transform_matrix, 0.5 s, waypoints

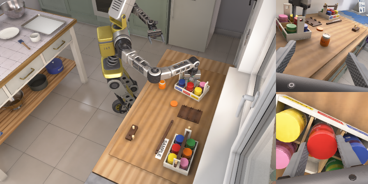R 487 -409 97, 1 -1 -100, -98 21 -1, 50. L 336 6 204, 3 -98 -17, -100 -3 0, 90. Base. Camera -39 -1521 1328, 8 67 -74, 98 -17 -4
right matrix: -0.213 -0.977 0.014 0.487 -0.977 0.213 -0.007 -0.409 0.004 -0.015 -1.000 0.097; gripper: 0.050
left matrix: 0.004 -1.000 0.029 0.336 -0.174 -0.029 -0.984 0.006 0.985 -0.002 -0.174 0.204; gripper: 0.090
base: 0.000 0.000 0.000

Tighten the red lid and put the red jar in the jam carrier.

right matrix: -0.212 -0.977 0.014 0.487 -0.977 0.212 -0.007 -0.408 0.004 -0.016 -1.000 0.086; gripper: 0.040
left matrix: 0.003 -1.000 0.029 0.336 -0.173 -0.029 -0.984 0.007 0.985 -0.002 -0.173 0.204; gripper: 0.091
